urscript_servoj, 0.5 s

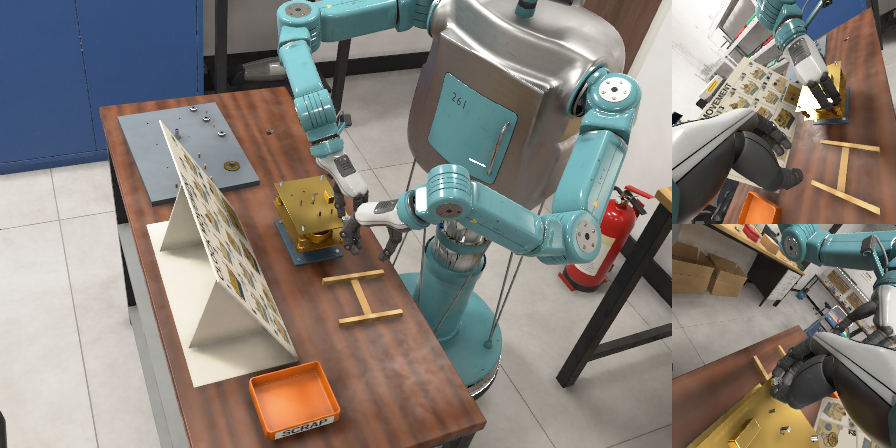R joints 87 28 -89 90 102 -51 -32, 480 -12 970, 0 4 -100, 5 100 4, 8, tips 14 36 123, 25 59 125, 6 59 125. L joints 66 25 -38 84 71 -87 -26, 559 123 1031, -1 0 -100, -42 91 0, 33, tips 16 -23 124, 21 -71 126, 4 -71 126. Torso joints 328. Base. Camera 1267 646 1892, -55 -48 -68, -73 67 12
servoj([1.5149, 0.4923, -1.5566, 1.5750, 1.7721, -0.8943, -0.5668]) # right
rq_move(233) # right
set_thumb([0.014, 0.036, 0.123]) # right
set_index([0.025, 0.059, 0.125]) # right
set_middle([0.006, 0.059, 0.125]) # right
servoj([1.1443, 0.4346, -0.6584, 1.4603, 1.2365, -1.5137, -0.4453]) # left
rq_move(166) # left
set_thumb([0.016, -0.023, 0.124]) # left
set_index([0.021, -0.071, 0.126]) # left
set_middle([0.004, -0.071, 0.126]) # left
set_torso([0.328])
set_base([0.000, 0.000, 0.0000])

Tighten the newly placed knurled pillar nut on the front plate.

servoj([1.5683, 0.5394, -1.6628, 1.8944, 1.0000, -0.8874, 0.7114]) # right
rq_move(255) # right
set_thumb([0.018, 0.052, 0.117]) # right
set_index([0.022, 0.051, 0.122]) # right
set_middle([0.006, 0.051, 0.122]) # right
servoj([1.1452, 0.4335, -0.6593, 1.4590, 1.2355, -1.5138, -0.4450]) # left
rq_move(165) # left
set_thumb([0.015, -0.022, 0.125]) # left
